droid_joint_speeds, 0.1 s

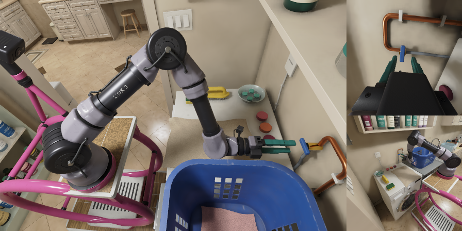R joints -37 60 -32 114 43 -85 137, 950 0 1044, 100 0 0, 0 0 -100, 40. Camera 653 -345 1639, -16 63 -76, 99 9 -13

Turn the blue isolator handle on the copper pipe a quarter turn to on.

[0.07, 0.03, 0.00, -0.25, -0.12, 0.23, -0.12, 0.50]
